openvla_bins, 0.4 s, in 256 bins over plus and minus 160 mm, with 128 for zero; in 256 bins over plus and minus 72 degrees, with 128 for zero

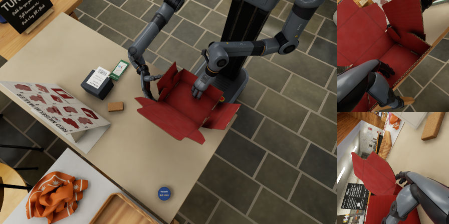R -46 -112 1033, 85 37 -37, -33 93 19, 96, tips 17 -22 118, 30 118 115, 6 119 116, -19 117 115. L 172 -128 1104, 16 25 96, 69 -72 7, 70, tips 17 -7 125, 28 -92 126, 6 -95 125, -17 -93 121. Base. Camera 1821, -4 -35 -93

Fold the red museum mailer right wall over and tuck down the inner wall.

132 121 128 127 123 127 255 128 137 130 127 119 133 128 121 133 128 123 132 125 130 128 128 128 128 172 128 123 128 128 131 128 128 130 127 128 131 128 128 128 128
